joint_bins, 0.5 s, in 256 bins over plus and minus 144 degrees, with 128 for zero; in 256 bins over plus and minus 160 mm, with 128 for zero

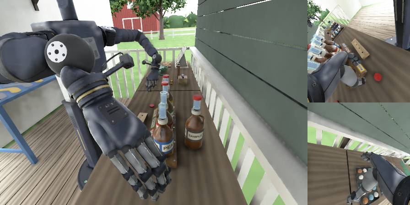R joints 91 65 -90 85 66 -63 44, 630 -441 347, 0 0 -100, 95 -30 0, 96, tips 15 -26 115, 21 120 115, 4 120 116, -13 121 113, -28 116 93. L joints 67 84 -100 118 112 -45 -75, 331 288 166, 0 0 -100, -1 100 0, 48, tips 15 -15 124, 24 -78 125, 7 -79 125, -10 -40 66, -21 -39 60. Torso joints 782. Base. Camera 753 -597 583, -37 80 -48, 92 39 -6

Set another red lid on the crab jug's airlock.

128 128 128 128 128 128 128 255 128 128 128 128 128 128 128 128 128 128 128 128 128 128 128 119 120 124 116 135 136 111 128 128 128 128 128 128 128 128 128 128 128 128 128 128 128 128 128 128 128 128
